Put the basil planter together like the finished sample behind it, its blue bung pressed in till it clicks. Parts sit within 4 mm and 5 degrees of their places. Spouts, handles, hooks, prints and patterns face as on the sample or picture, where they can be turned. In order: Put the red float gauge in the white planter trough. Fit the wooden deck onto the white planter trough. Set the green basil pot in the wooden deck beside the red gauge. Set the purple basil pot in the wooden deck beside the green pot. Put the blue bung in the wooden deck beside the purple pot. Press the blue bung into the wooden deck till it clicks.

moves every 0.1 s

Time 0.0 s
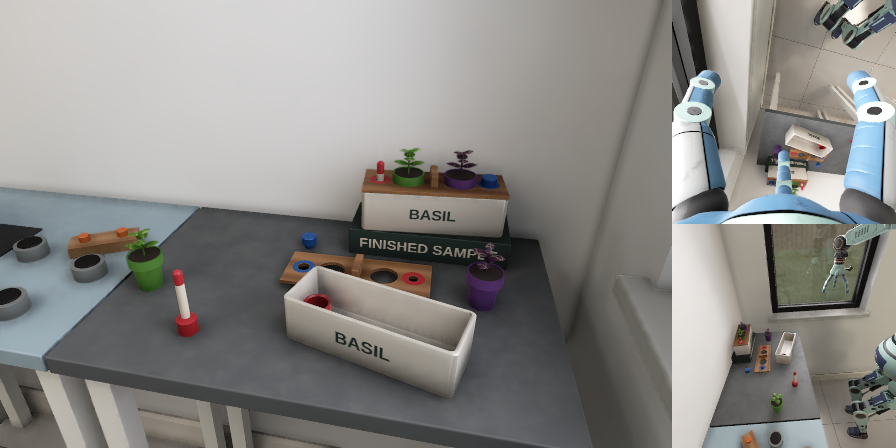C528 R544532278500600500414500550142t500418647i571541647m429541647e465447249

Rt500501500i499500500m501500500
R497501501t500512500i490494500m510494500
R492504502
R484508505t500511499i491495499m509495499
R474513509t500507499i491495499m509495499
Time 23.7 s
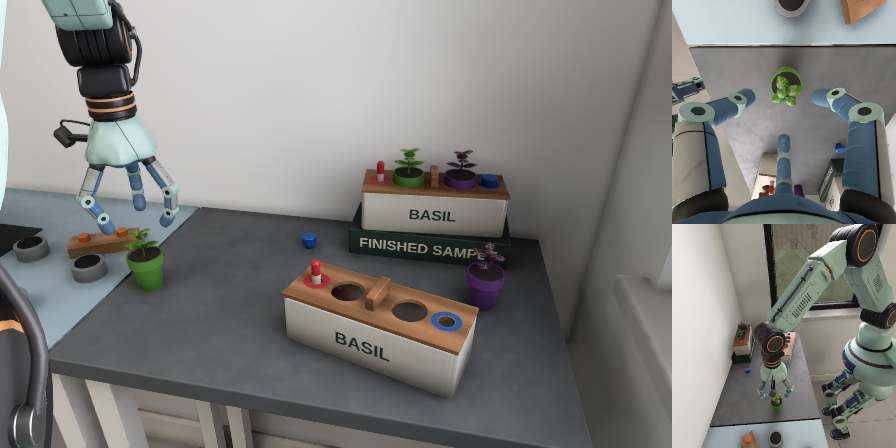C528 R426583411500600500568500574072t500455646i538522647m462522646e444469343

R497506502
R499504500
hold
hold
hold
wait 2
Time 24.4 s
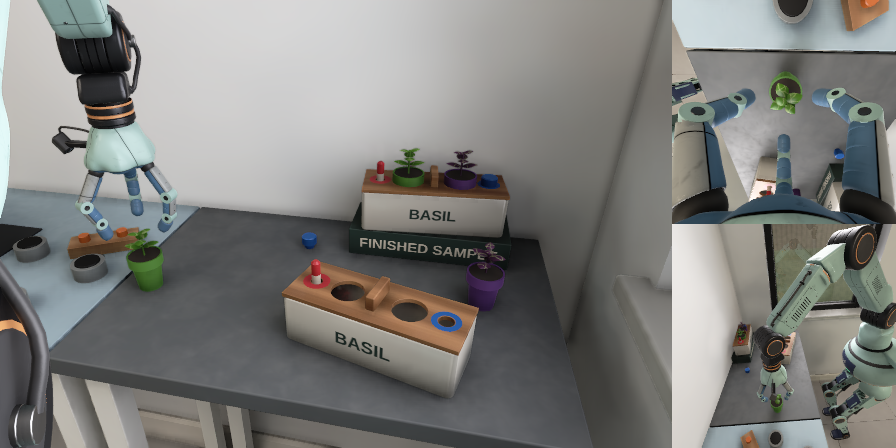C528 R425585411500600500567500574072t500455646i538522647m462522646e444470344

R500505501t500502500i497499499m502499500
R500511501t500505499i493496498m507496499
R500520501t500501500i498499500m502499500
R500526501t500505499i494496499m507496499
R499525501t500501500i499499500m502499500
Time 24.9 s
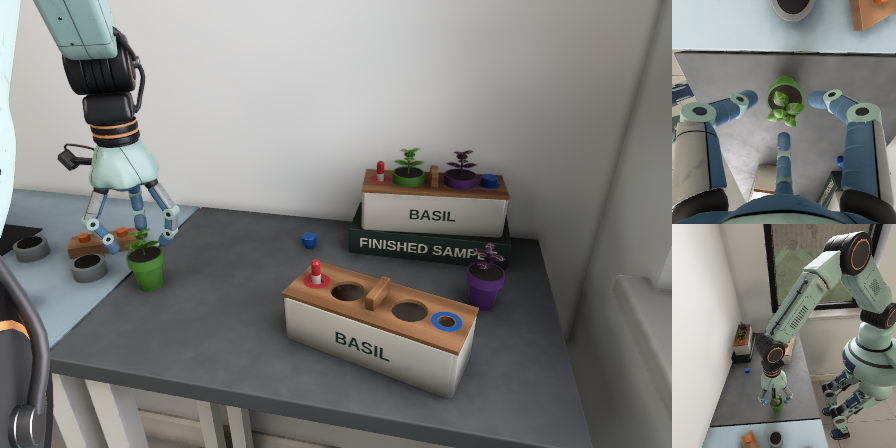C528 R425593411500600500567500574064t500459646i534520646m466520646e443474347

R499521500t500506500i494496499m507496499
R500514500501500500500t500500501i503502501m497502501
R500509500t500504501i497498501m503498501
R500505501t500504501m503498501
R500503500m504498500
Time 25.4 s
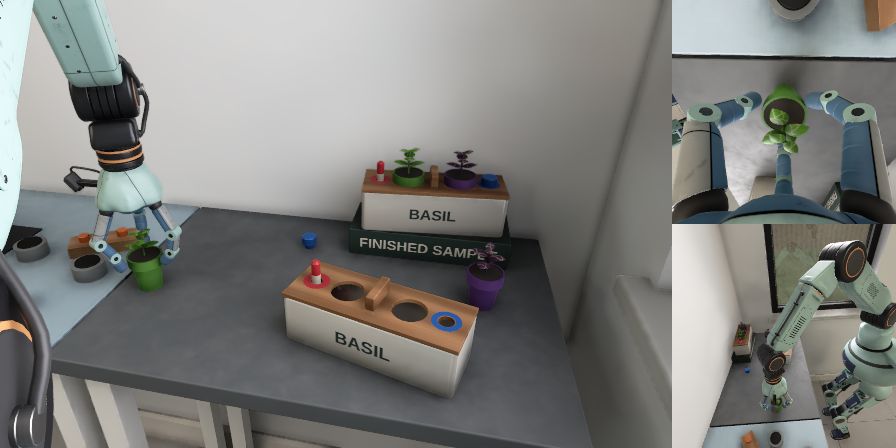C528 R424600412500600500567500574055t500464647i530517646m470517647e442478350

Rt500505500i496498500m504498500
Rt500506500i499500500m505498500
Rt500502500i499499500m501499500
Rt500505498i494496498m506496498
Rt500508497i488493496m511493496
Rt500510496i486492495m513492495
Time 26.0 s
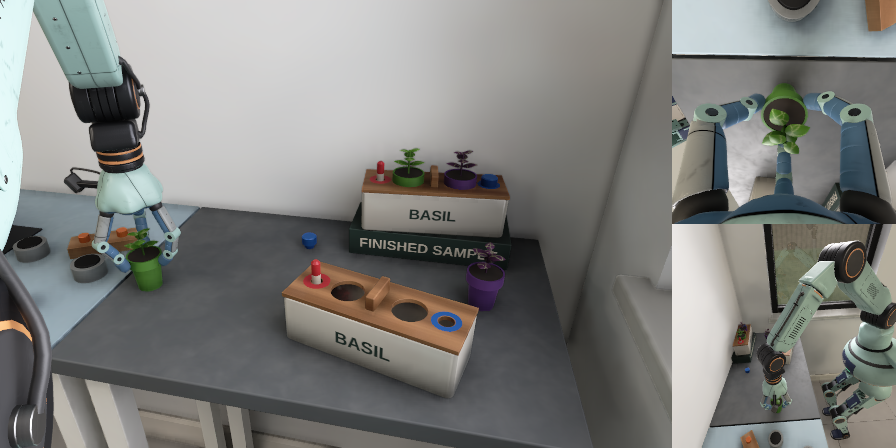C528 R424600411500600500567500574048t500468647i528516646m473516647e442478350

R500499500
R500494500
R501486500
R506474498500498500500
R513465495500495500500
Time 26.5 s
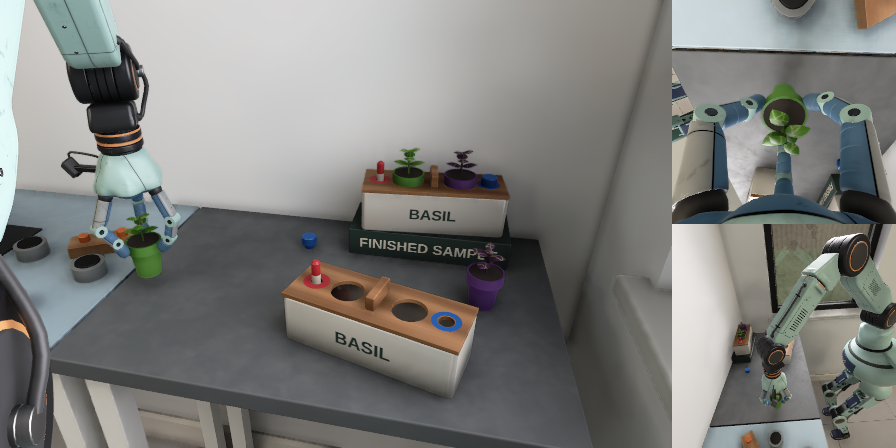C528 R426592411500600500565500576048t500468646i528516646m473516646e443474347

R524464490500490500500
R535466486500486500500
R543472482499483500500
R546480481499482499500
R548485481500481499500
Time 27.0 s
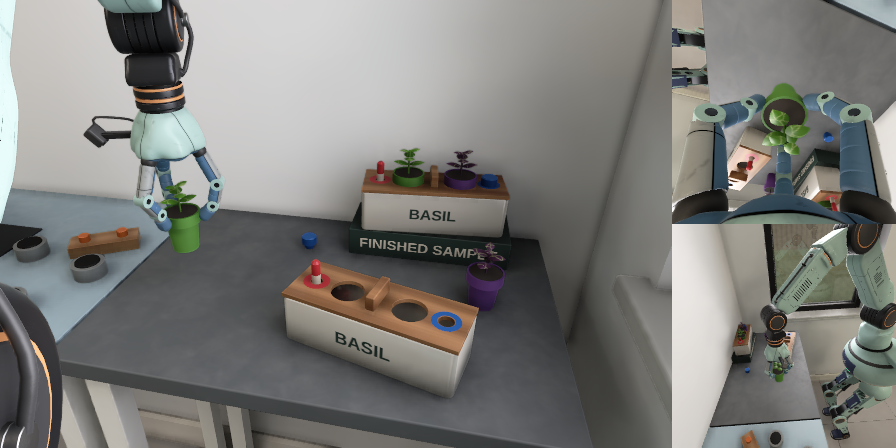C528 R447577402500600500540500591048t500468646i528516646m473516646e453462334

R550487481500481500500
R551488480499481500500
R550489480499480499500m513494495
R549489481500480499500
R549489481500481499500
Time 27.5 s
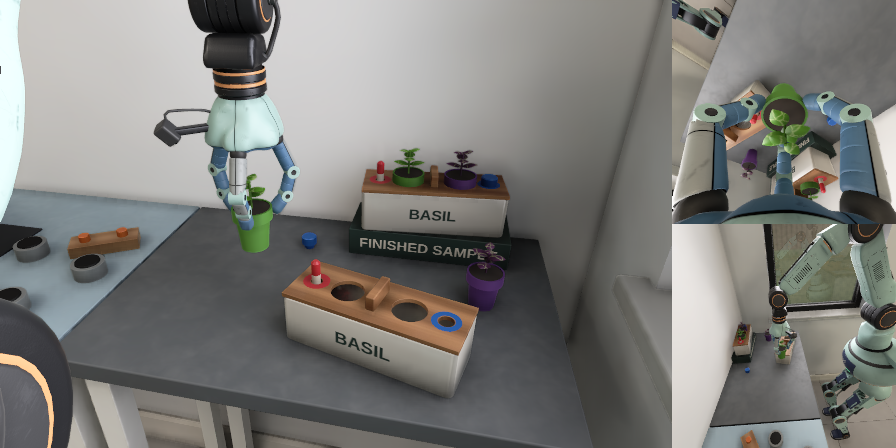C528 R475570391499600501504499600048t500469646i528516646m473516646e463455324

R550490480500480499500
R550494480499480499500
R547502482499481499500
R543511484500483499500
R532518488500488499500
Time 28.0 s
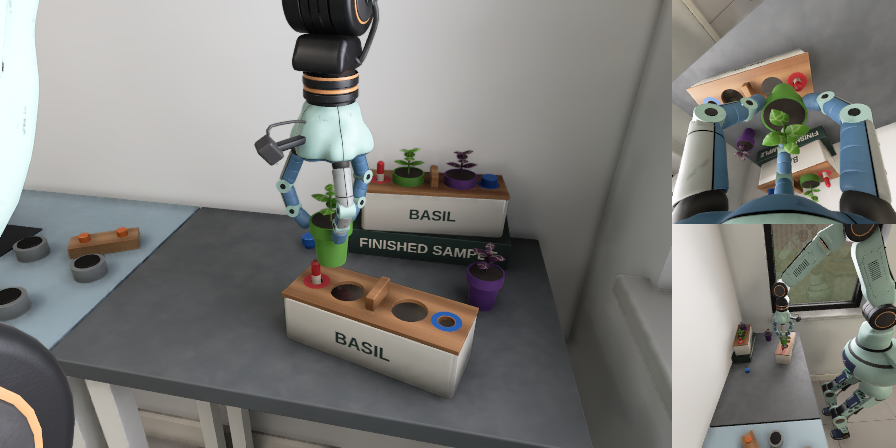C528 R500571381499600501471499596048t500468646i528516646m473516646e470454319

R518521493500493499500
R508518496499496499500t500509498i486494496
R503513499
R500508500
R499504500
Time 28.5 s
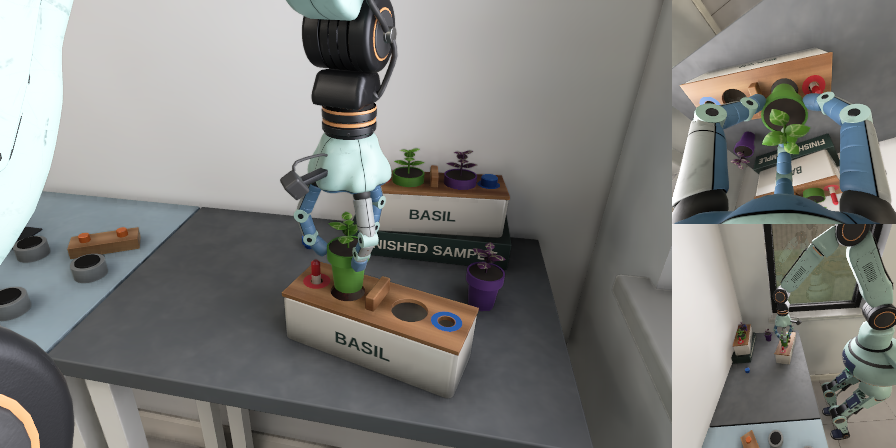C528 R503579380500600500466500594048t500469647i528516646m473516646e474456323

R500501500
hold
hold
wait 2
R500505500500500501500
R500512501
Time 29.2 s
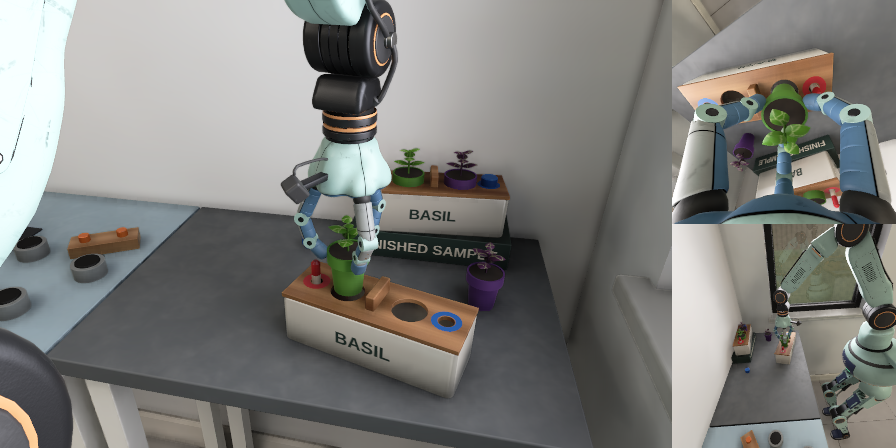C528 R503580380499600500466500594048t500469647i528516646m473516646e474457324

R500518501
R500520500
R500517500
R499513500
R499510500
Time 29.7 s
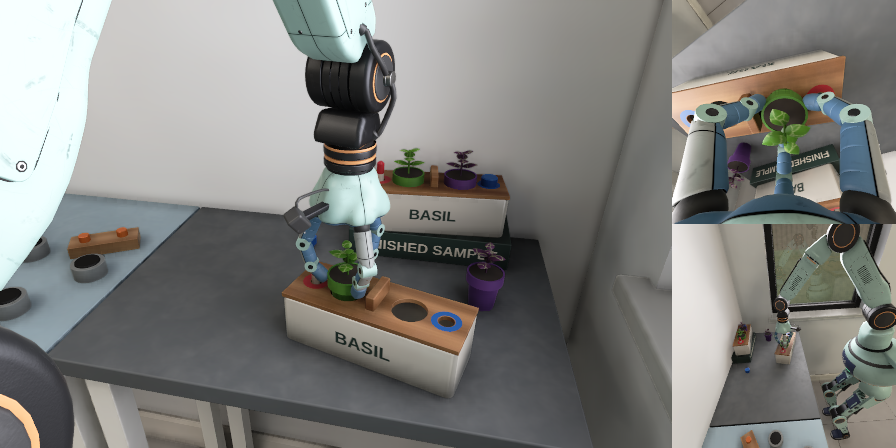C528 R503589380499600500466500594048t500469647i528516646m473516646e477461329

R500508499
R500506500
R500503500
R500501500
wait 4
Rt500504499i493497498m507497498
R500499500t500501500i499500500m501500500
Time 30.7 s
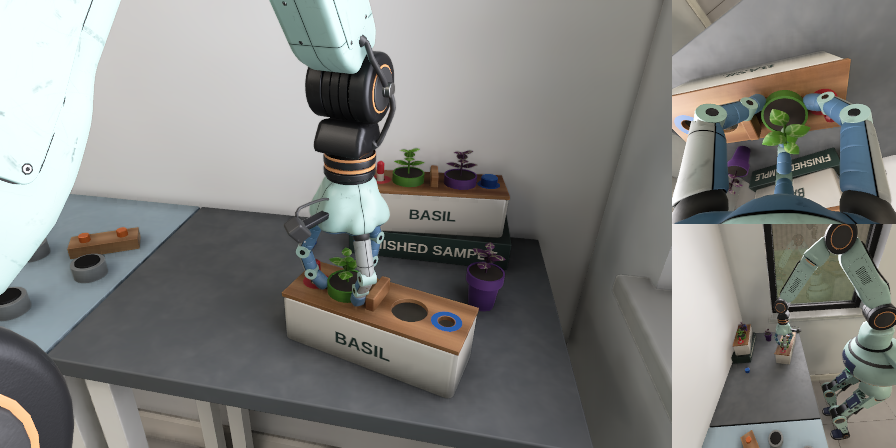C528 R503591380499600500466500594048t500468647i528517646m473516646e478462330

Rt500498500i502501500m498501500
Rt500496500i503502500m497502500
hold
R500499500i502501500m498501500
R500495500i501500500
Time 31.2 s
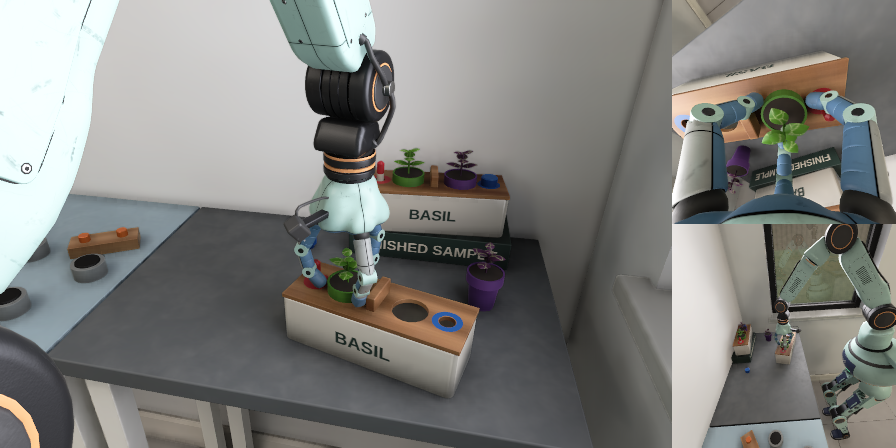C528 R503591380499600500466500594056t500465647i532519647m469518647e478462330

R500488500t500499500
R500477500t500499500
R502468500t500494500i504502500m495503500
R510465503500498500500t500491500i507504500m492504500
R521469507500496500500
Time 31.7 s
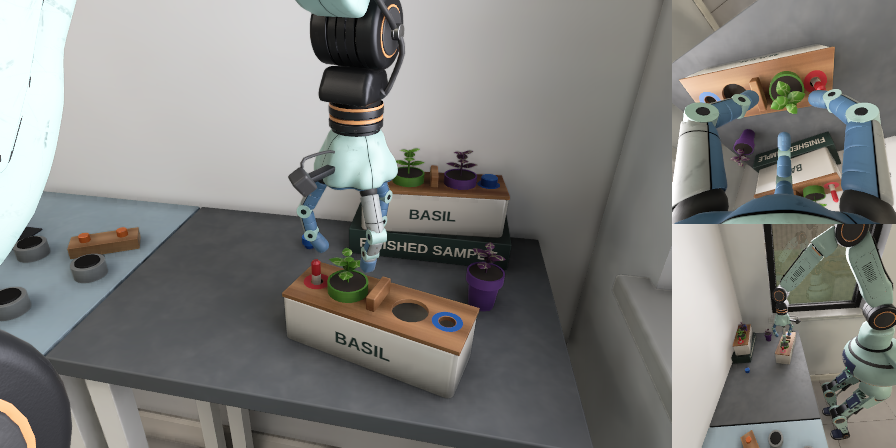C528 R506576381499600500464500593067t500458647i536521647m464521647e475457324

R534481512500494500500
R544492516500492500500
R547501517500491500500
R548505517500491499500
R548508516500491499500
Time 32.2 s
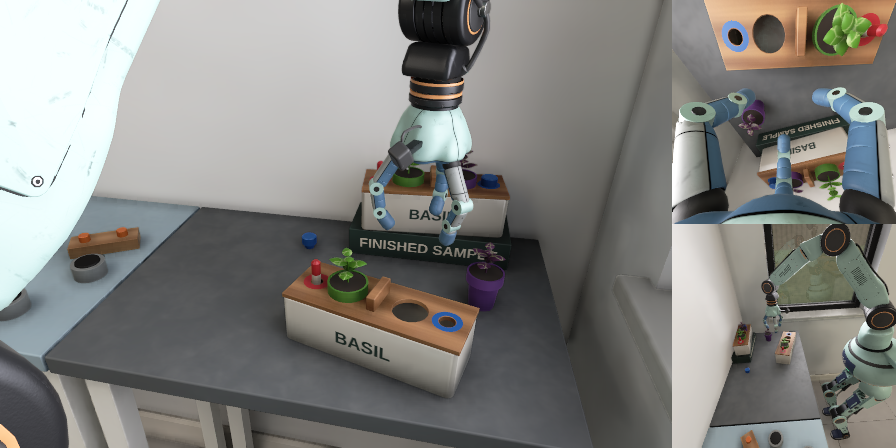C528 R531574389499600500450500586073t500455647i539522647m462522646e485464329

R547511516500491499500
R543512515501492499500
R538513514501493499500
R530514510501494499500
R521513507500496499500
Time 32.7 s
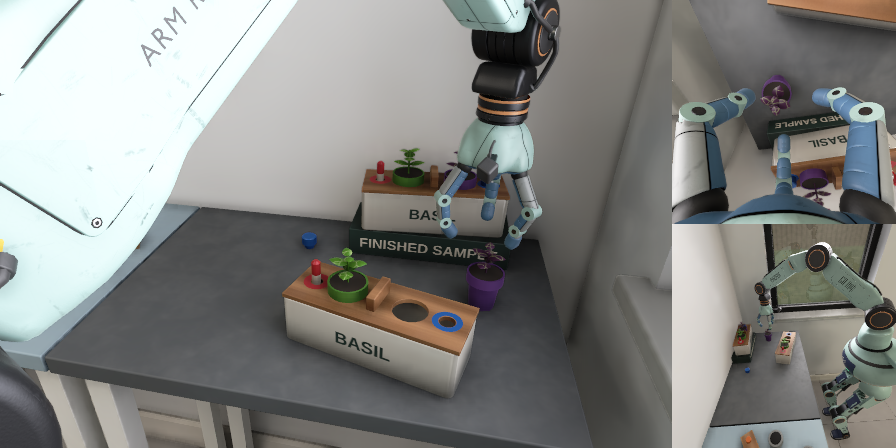C528 R551581396499600500438500579073t500455647i539522647m462522646e499479337

R513511505500498499500
R506509503
R502506501
R501503500
R500502500
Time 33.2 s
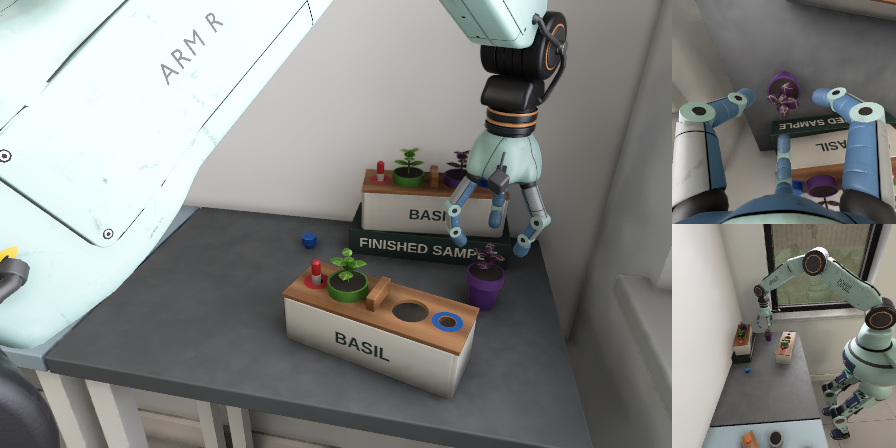C528 R554584397500600500437500578073t500455647i539522647m462522646e502483339

R500501500500499500500
hold
hold
hold
R500504500t500502500i498499500m502499500
R500511500t500506499i493496499m507496499
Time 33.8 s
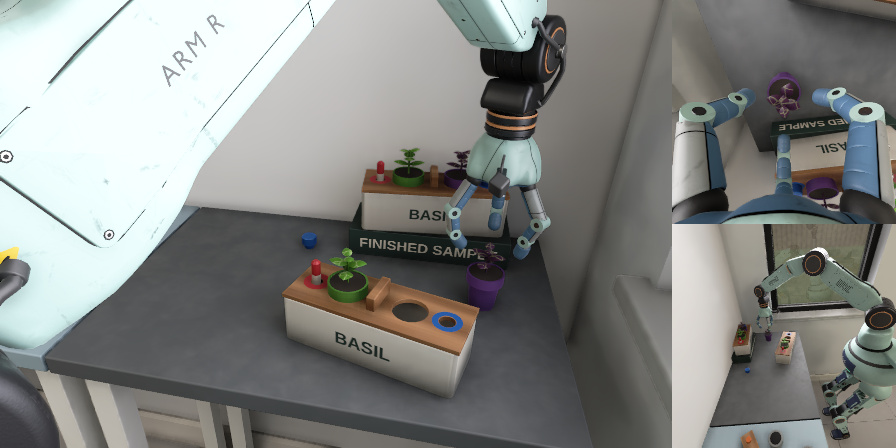C528 R554586397500600500437500577072t500456647i538522647m462522647e502484339

R500520500t500502500i498499500m502499500
R500525500t500506499i493496499m507496499
R500525500t500502500i498499500m502499500
R500520500t500501500i500500501m500500501
R499514499
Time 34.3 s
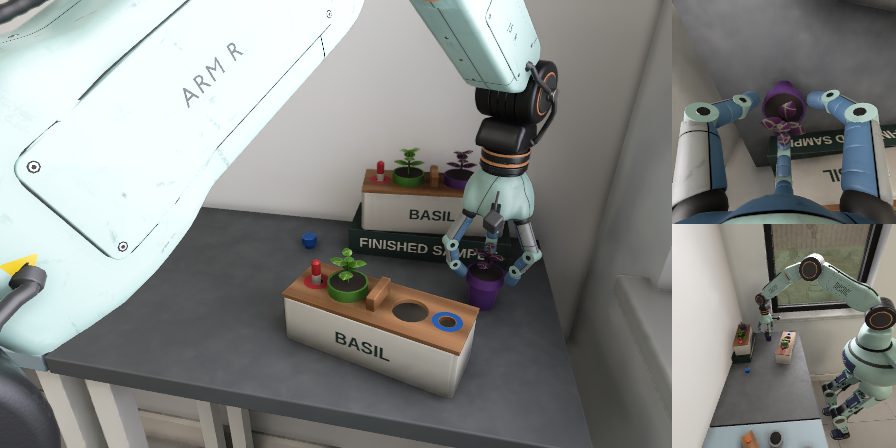C528 R554598397500600500437500577061t500461646i533519647m467519647e504489342

R500509499t500504500i496498500m504498500
R500505500
R500503500m505497500
Rt500504500i496498500m504497500
Rt500504500i496498500m504498500
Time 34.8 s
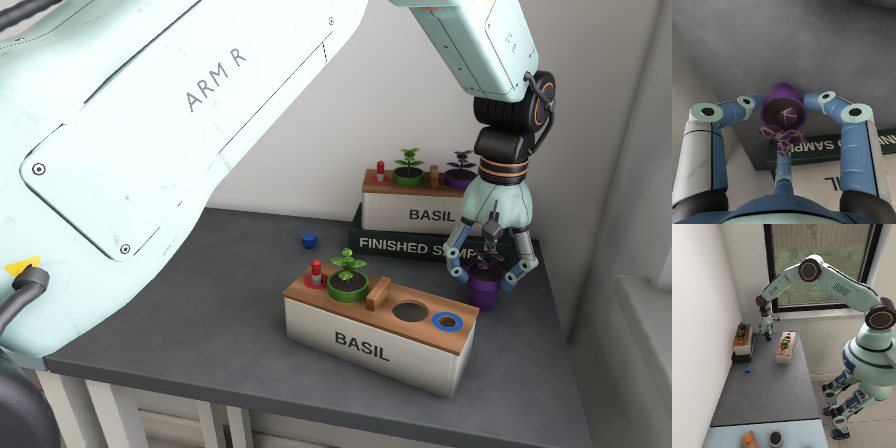C528 R554600397500600500437500577051t500466646i529517647m471516647e505490343

Rt500504500i496498500m501499500
Rt500501500i497498499m503498499
Rt500505498i492496497m509495497
Rt500509497i488493495m514493495
R500499500
R500494500
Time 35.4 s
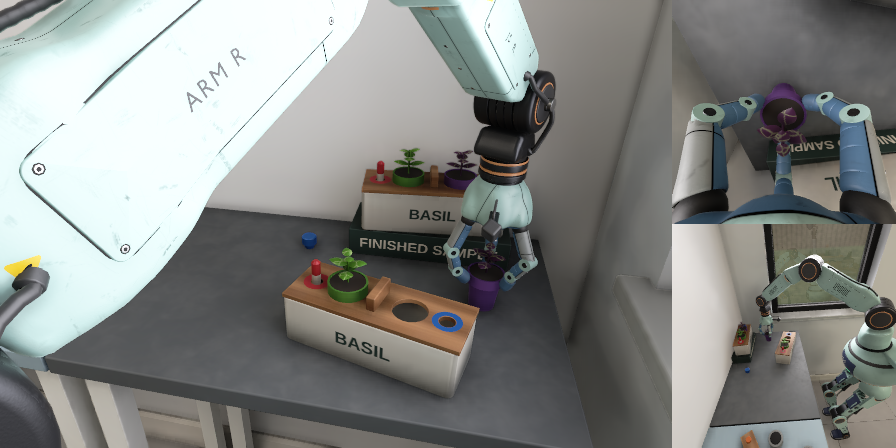C528 R554600397500600500437500577048t500467646i527516646m473515646e505490343

R499487499
R492478493500498500500
R483470485500494500500
R474467478500491500500
R469469473500489500500
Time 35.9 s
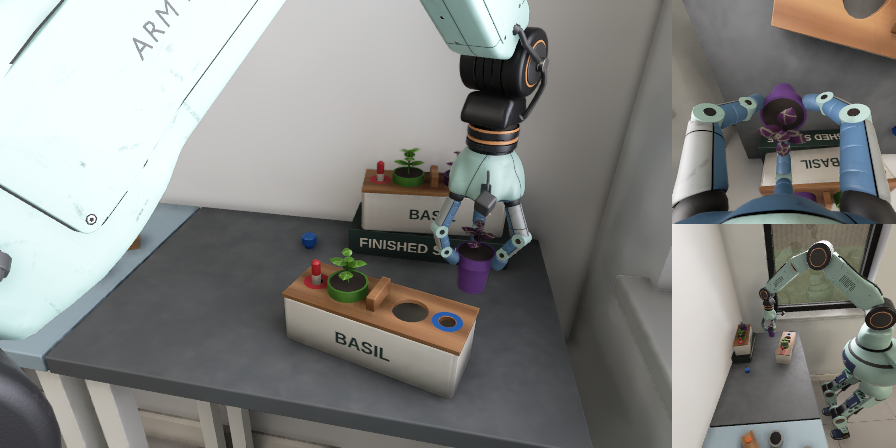C528 R545586390500600501429500571048t500467646i527516646m473515646e498477337

R466471470500488500500
R464473469499487500500
R464478469499487501500
R466484471499488501500
R472495476499490501500
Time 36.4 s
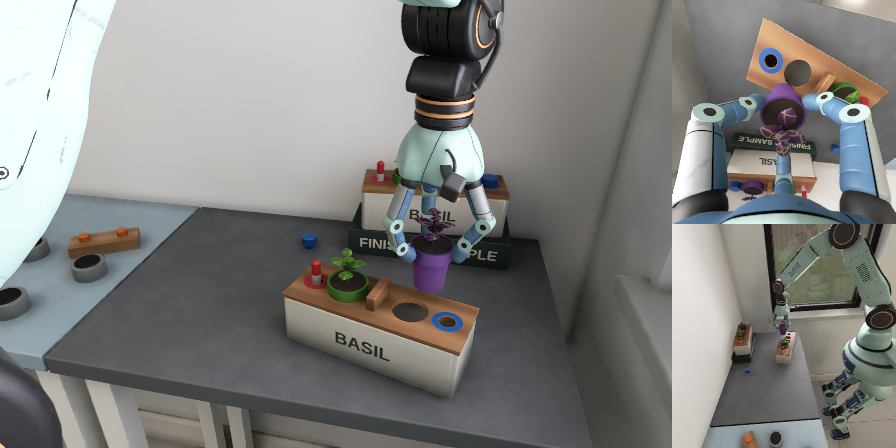C528 R527574374500600501415500553048t500467646i527516646m473515646e483459322

R480505482499492501500
R488510490
R495510497500499500500
R498507499
R500504500
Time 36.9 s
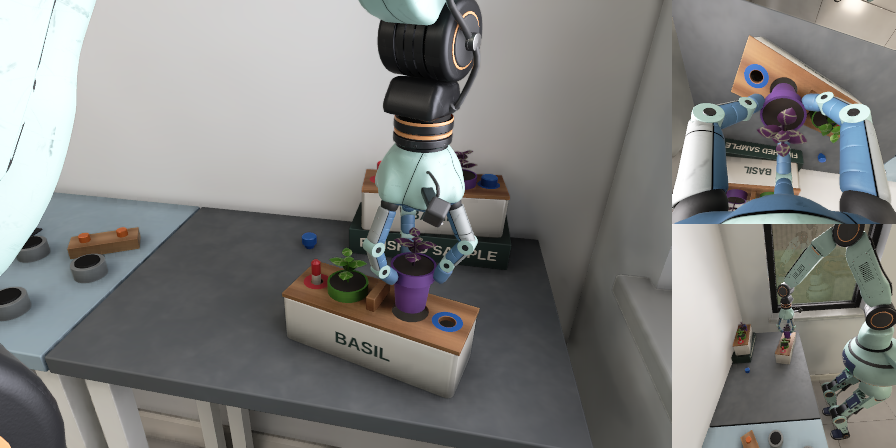C528 R522579370500600500412500548048t500467646i527516646m473515646e481457320

hold
hold
hold
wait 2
R499505499
R499511499
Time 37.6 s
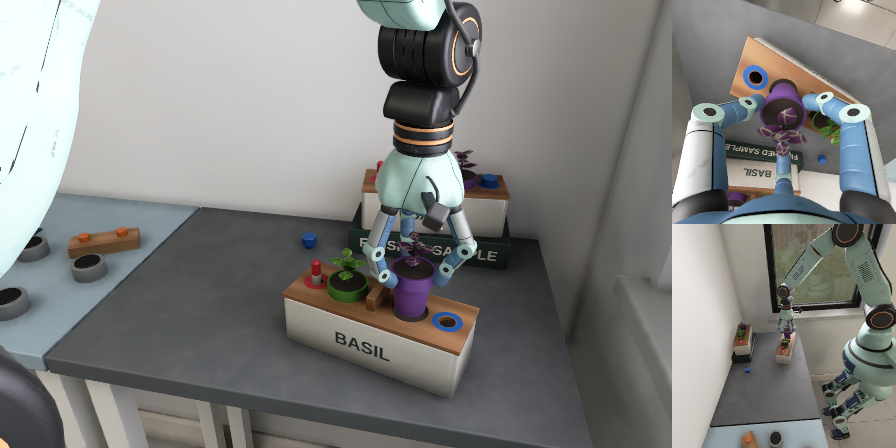C528 R522580369500600500412500548048t500467646i527516646m473515646e481457321

R500517500500499499500
R500520501
R500518500500500500500
R500513500
R500510499
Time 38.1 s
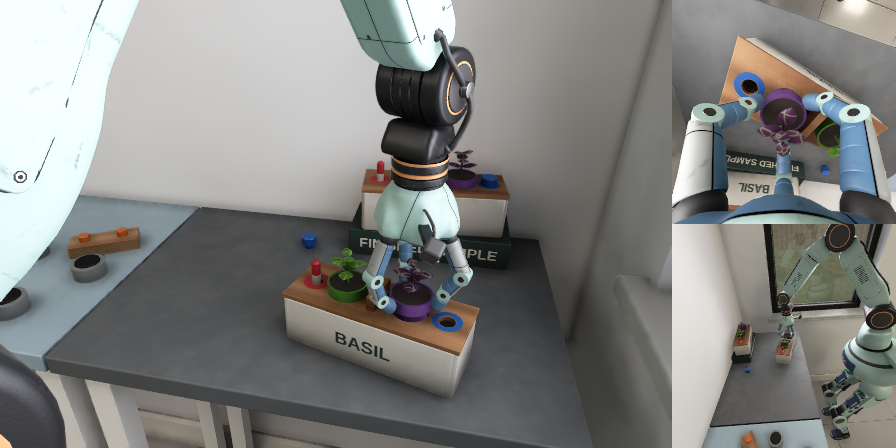C528 R522589370500600500412500548048t500467646i527516646m473515646e485461325

R500508500
R500505500
R500503500
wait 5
Rt500504499i494497499m506496499
R500500500t500501500i499500500m501500500
Rt500498500i502501500m498501500
R500500500t500496500i504502500m497502500
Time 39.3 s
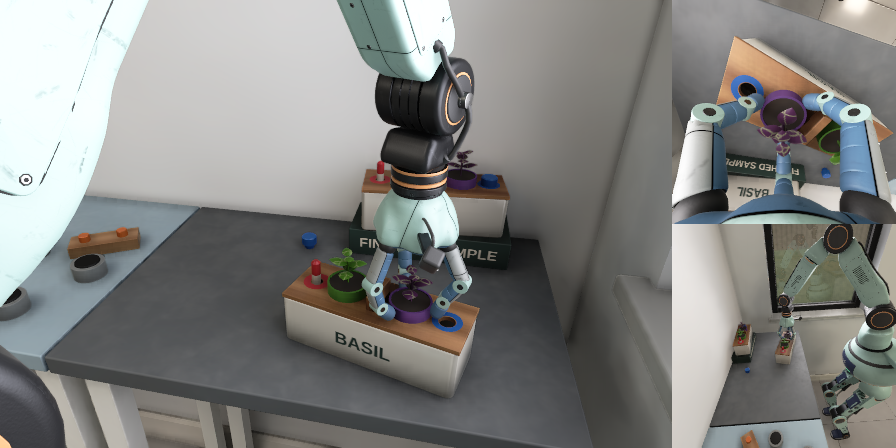C528 R522591370501600500412500548050t500466646i529516646m471516647e485462327

Rt500496500m497502500
R500499500
R500494500i502501500m497502500
R500487500t500499500i502501500
R500475500
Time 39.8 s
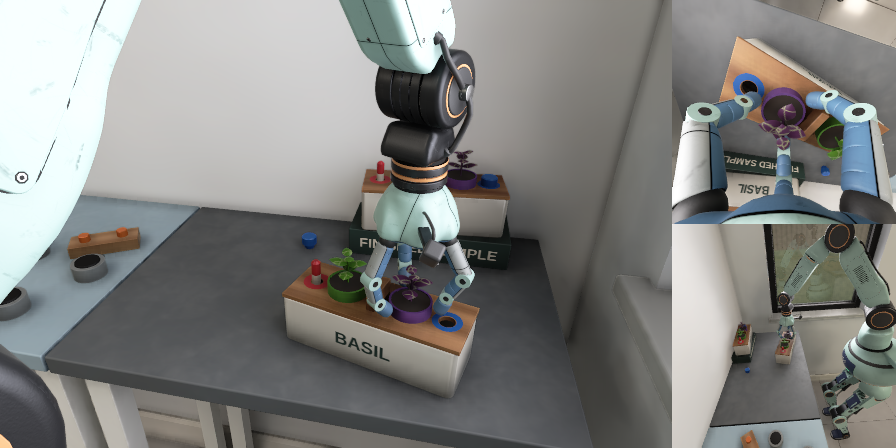C528 R522589370501600500412500548059t500462646i532518646m467519647e484461325

R499464501t500504500i496498500m505498500
R497457506500501500500m505498500
R494455513500502500500t500504500m504498500
R487466525499505500500i499500500m500499500
R482482537499507500500t500503500i496498499m505497499
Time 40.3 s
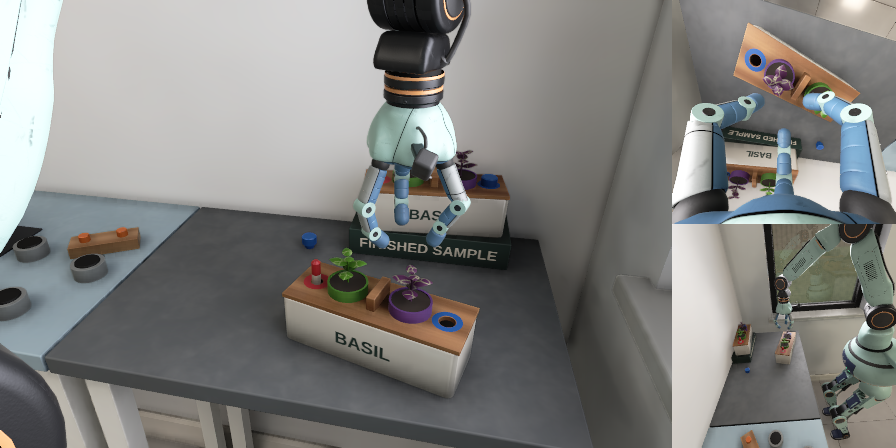C528 R519567376501600500414501551051t500466646i529516646m471517647e477454318

R479499544500508501500i498499500m502499500
R478510546501508501500t500503500i496498499m505497499
R477517545501508500500t500499500i501500500m499500500
R477520544500508500500t500503499i496498499m505497499
R478521543501508501500t500500501i501500501m499501501
